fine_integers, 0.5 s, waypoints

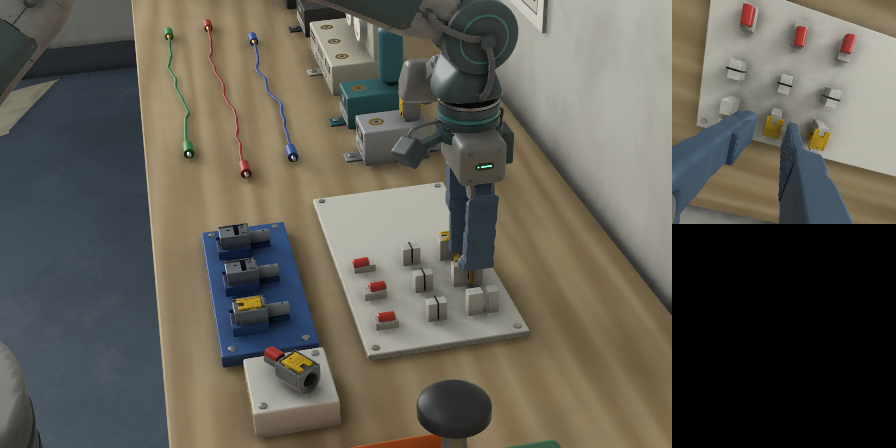R 639 158 51, 0 0 -100, -17 98 0, 31. Base. Camera 525 -846 681, -2 86 -51, 100 0 -5
63888,15829,5067,2743,-31257,42,3108,0,0,0

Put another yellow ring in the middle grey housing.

63884,15543,3563,2767,-31238,30,3108,-74,-1,0
